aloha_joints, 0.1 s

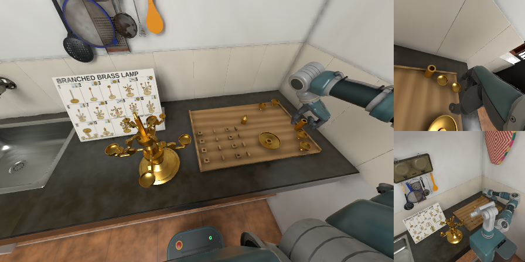R joints 125 75 -132 93 72 -108 133, 423 -533 132, -1 1 -100, -52 -85 0, 42, tips 15 8 124, 15 86 125, 7 44 74, -10 40 66, -21 39 60. Torso joints 723. Base. Head -10 50. Camera 128 -20 543, 63 -11 -77, -18 -98 0
[2.175, 1.310, -2.301, 1.620, 1.257, -1.884, 2.321, 0.44, 0.015, 0.008, 0.124, 0.015, 0.086, 0.125, 0.007, 0.044, 0.074, -0.010, 0.040, 0.066, -0.021, 0.039, 0.060, 0.723, 0.000, 0.000, 0.000, -0.176, 0.873]

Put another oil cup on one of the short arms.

[2.022, 1.298, -2.228, 1.451, 1.236, -1.805, 2.298, 0.43, 0.015, 0.007, 0.124, 0.015, 0.086, 0.125, 0.007, 0.044, 0.074, -0.010, 0.041, 0.065, -0.021, 0.039, 0.060, 0.721, 0.000, 0.000, 0.000, -0.177, 0.873]
